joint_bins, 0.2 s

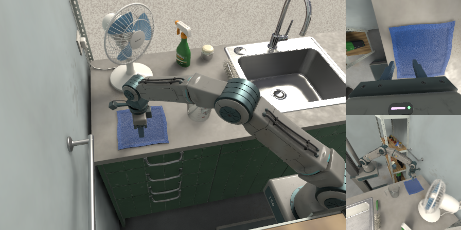R joints 37 55 -4 61 4 64 -40, 574 -424 76, 1 0 -100, -4 -100 0, 50. Torso joints 590. Camera 581 238 948, -13 -62 -77, -98 19 0

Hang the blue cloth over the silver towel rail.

129 133 128 129 128 122 127 116 128
